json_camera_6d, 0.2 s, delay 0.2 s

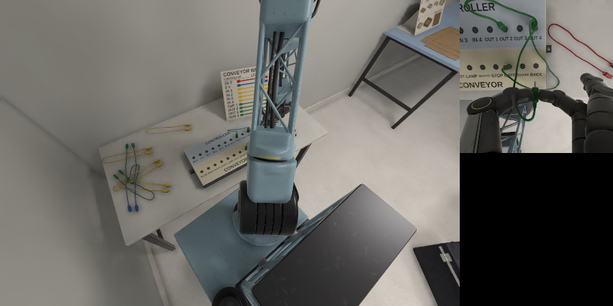R 182 -78 1031, -7 45 89, 90 -36 25, 7, tips 0 -18 157, 30 93 177, 0 12 160, -30 93 177. Base. Head -37 58. Camera 971, 0 -53 -85
{"arm": {"position": [0.182, -0.078, 1.031], "rotation": [-0.436, -0.816, 0.380, 0.898, -0.363, 0.251], "gripper": 0.007, "thumb": [0.000, -0.018, 0.157], "index": [0.030, 0.093, 0.177], "middle": [0.000, 0.012, 0.160], "ring": [-0.030, 0.093, 0.177]}, "base": [0.000, 0.000, 0.000], "head": [-0.646, 1.009]}

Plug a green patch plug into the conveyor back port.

{"arm": {"position": [0.178, -0.083, 1.033], "rotation": [-0.438, -0.771, 0.463, 0.899, -0.359, 0.253], "gripper": 0.000, "thumb": [0.000, -0.013, 0.154], "index": [0.030, 0.094, 0.176], "middle": [0.000, 0.001, 0.154], "ring": [-0.030, 0.095, 0.176]}, "base": [0.000, 0.000, 0.000], "head": [-0.645, 1.009]}
